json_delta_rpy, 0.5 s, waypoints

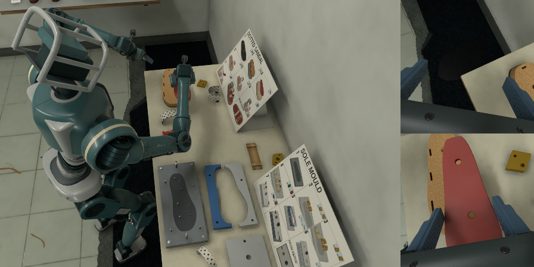R 545 68 114, 25 46 -85, 88 -48 0, 71. L 507 354 104, 53 24 -81, 40 -92 -1, 110. Base. Camera -135 -856 1251, 40 45 -80, 77 -64 2

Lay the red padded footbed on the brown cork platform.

{"right": {"position": {"x": -4.3, "y": 82.9, "z": -37.2}, "rotation": {"roll": 0.0, "pitch": 0.0, "yaw": 0.5}, "grip": 0.55}, "left": {"position": {"x": -0.1, "y": 0.0, "z": -0.2}}}
